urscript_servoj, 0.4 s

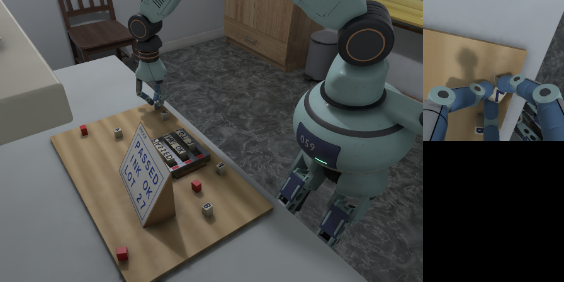R joints 51 46 89 9 40 141, 332 -442 843, 0 0 -100, -95 31 0, 12, tips 0 -9 144, 15 5 146, -16 6 146. Torso joints 281. Base. Camera 723 435 1429, -45 -64 -62, -82 58 0
servoj([0.8909, 0.8059, 1.5502, 0.1576, 0.7042, 2.4523])
rq_move(234)
set_thumb([0.000, -0.009, 0.144])
set_index([0.015, 0.005, 0.146])
set_middle([-0.016, 0.006, 0.146])
set_torso([0.281])
set_base([0.000, 0.000, 0.0000])

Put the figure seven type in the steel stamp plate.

servoj([0.8760, 0.7354, 1.5991, 0.1525, 0.7232, 2.3736])
rq_move(255)
set_thumb([0.000, -0.005, 0.142])
set_index([0.001, 0.001, 0.139])
set_middle([-0.003, 0.001, 0.139])
